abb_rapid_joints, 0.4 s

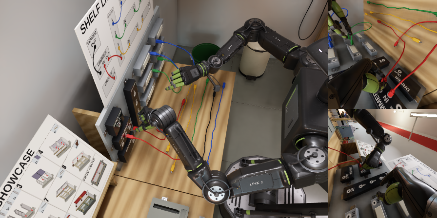R joints 89 46 -93 110 -23 -19 74, 582 -25 233, 82 35 -44, 5 74 67, 9, tips 14 30 124, 15 64 126, 6 44 74, -10 40 66, -21 39 59. L joints 70 24 -37 79 55 -86 -76, 655 174 187, 68 28 -68, -3 94 35, 0, tips 10 -36 124, 16 -58 126, 7 -45 62, -10 -43 56, -22 -42 51. Torso joints 347. Base. Camera 365 675 1066, 20 -56 -80, -96 -28 -5
T_ROB_R: MoveAbsJ [89.0,45.7,-93.4,109.5,-22.6,-18.6,74.1], vmax, fine, tool0;
T_ROB_R: g_MoveTo 8.9;
T_ROB_R: Set_thumb [14.4,30.1,124.2];
T_ROB_R: Set_index [15.2,64.3,125.8];
T_ROB_R: Set_middle [6.5,43.7,74.4];
T_ROB_R: Set_ring [-9.6,40.1,66.3];
T_ROB_R: Set_little [-21.2,39.2,59.5];
T_ROB_L: MoveAbsJ [70.4,24.3,-36.7,79.1,55.4,-86.2,-76.0], vmax, fine, tool0;
T_ROB_L: g_MoveTo 0.0;
T_ROB_L: Set_thumb [10.0,-36.5,124.0];
T_ROB_L: Set_index [15.6,-57.9,126.3];
T_ROB_L: Set_middle [6.7,-45.0,62.1];
T_ROB_L: Set_ring [-10.4,-42.9,55.5];
T_ROB_L: Set_little [-22.1,-42.0,50.7];
Set_torso [346.8];
Set_base [0.0,0.0,0.0];

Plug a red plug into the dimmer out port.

T_ROB_R: g_MoveTo 8.7;
T_ROB_R: Set_thumb [14.0,29.6,124.5];
T_ROB_R: Set_index [14.9,64.1,125.8];
T_ROB_R: Set_middle [6.4,43.7,73.6];
T_ROB_R: Set_ring [-9.6,40.2,66.0];
T_ROB_R: Set_little [-20.8,39.4,59.1];
T_ROB_L: MoveAbsJ [71.4,23.2,-37.0,76.0,55.1,-85.6,-76.6], vmax, fine, tool0;
T_ROB_L: g_MoveTo 0.5;
T_ROB_L: Set_thumb [13.7,-53.2,118.3];
T_ROB_L: Set_index [18.6,-40.0,119.4];
T_ROB_L: Set_middle [6.6,-45.1,61.9];
T_ROB_L: Set_ring [-10.2,-42.6,55.6];
T_ROB_L: Set_little [-21.4,-41.1,51.2];
